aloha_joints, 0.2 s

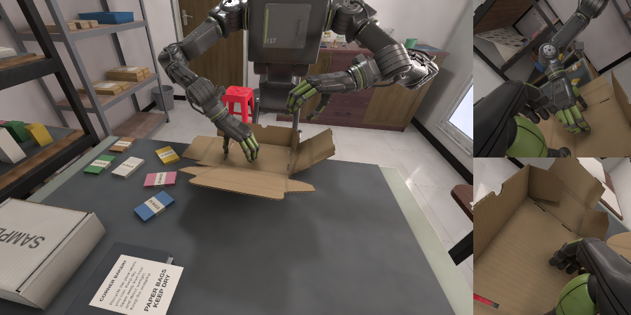R joints 59 36 -70 83 92 -59 -49, 502 -92 31, 2 2 -100, 11 99 2, 76, tips 15 0 125, 21 90 125, 4 92 125, -13 92 122, -28 91 108. L joints 52 44 -48 98 108 -58 -47, 480 77 182, 7 -43 -90, -14 89 -44, 49, tips 15 -14 125, 21 -78 126, 4 -77 126, -13 -78 122, -28 -79 110. Torso joints 380. Base. Camera 1048 18 437, -78 -17 -61, -21 98 -1
[0.913, 0.762, -0.840, 1.711, 1.877, -1.009, -0.826, 0.51, 0.015, -0.014, 0.125, 0.021, -0.078, 0.126, 0.004, -0.077, 0.126, -0.013, -0.078, 0.122, -0.028, -0.079, 0.110, 1.033, 0.627, -1.227, 1.451, 1.612, -1.023, -0.851, 0.79, 0.015, 0.000, 0.125, 0.021, 0.090, 0.125, 0.004, 0.092, 0.125, -0.013, 0.092, 0.122, -0.028, 0.091, 0.108, 0.380, 0.000, 0.000, 0.000]

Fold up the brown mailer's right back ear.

[1.027, 0.691, -0.974, 1.683, 1.739, -1.033, -0.687, 0.40, 0.015, -0.020, 0.125, 0.021, -0.073, 0.126, 0.004, -0.073, 0.126, -0.013, -0.074, 0.122, -0.028, -0.076, 0.110, 0.983, 0.746, -1.146, 1.549, 1.677, -0.962, -0.952, 0.74, 0.015, 0.004, 0.125, 0.021, 0.089, 0.125, 0.004, 0.089, 0.125, -0.013, 0.089, 0.122, -0.028, 0.090, 0.108, 0.380, 0.000, 0.000, 0.000]
